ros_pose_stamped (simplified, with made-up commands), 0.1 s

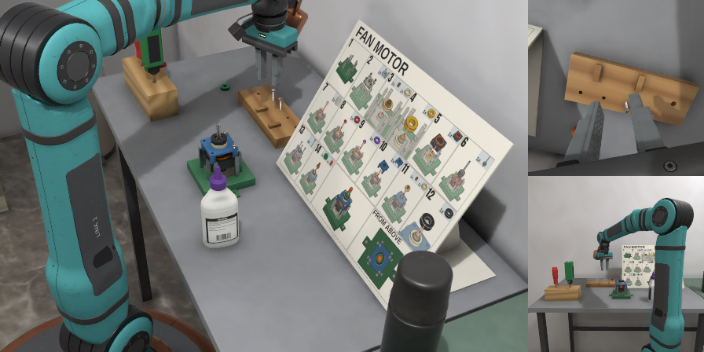R 587 146 137, 0 0 -100, -20 98 0, 28. Camera -248 -828 889, 50 60 -62, 77 -64 0
pose: {position: {x: 0.5867, y: 0.1464, z: 0.1366}, orientation: {x: 0.103, y: -0.995, z: 0.000, w: 0.003}}
gripper: {position: 0.0278}

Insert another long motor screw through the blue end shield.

pose: {position: {x: 0.6258, y: 0.1595, z: 0.1126}, orientation: {x: 0.022, y: -1.000, z: 0.000, w: 0.000}}
